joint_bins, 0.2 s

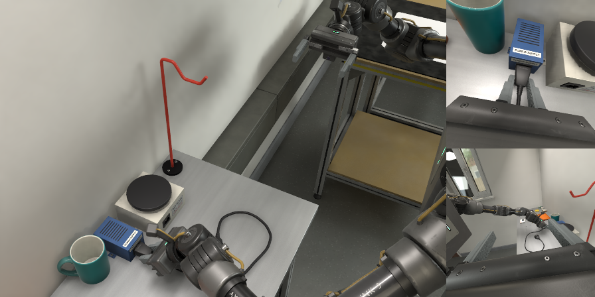R joints 47 42 -24 123 -51 21 -103, 448 -95 1208, 2 100 -7, 100 -2 2, 110. L joints 42 49 -51 90 -33 -40 -95, 668 381 872, 73 -2 -69, -3 -100 -1, 26. Torso joints 770. Camera 210 877 1894, 32 -63 -71, -89 -46 0

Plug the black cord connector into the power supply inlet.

129 127 126 123 127 130 125 255 128 123 128 129 130 115 134 0 128
